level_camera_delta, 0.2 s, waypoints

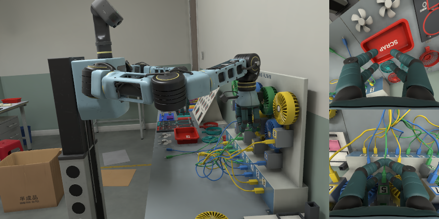R 269 270 838, 2 100 0, -3 0 100, 0, tips 19 -3 130, 19 6 131, -19 10 131, -19 -11 131. L 78 325 1382, 0 100 0, 47 0 88, 24, tips 18 20 131, 19 -20 131, -19 -20 131, -19 20 131. Base. Camera 1288, -1 22 98, 100 7 0

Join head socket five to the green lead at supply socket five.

R501501500500500500500t500493499i500501497m500498497r500503497 L507506479500469500481t500495498i500507498m500507498r500494498 B500500500
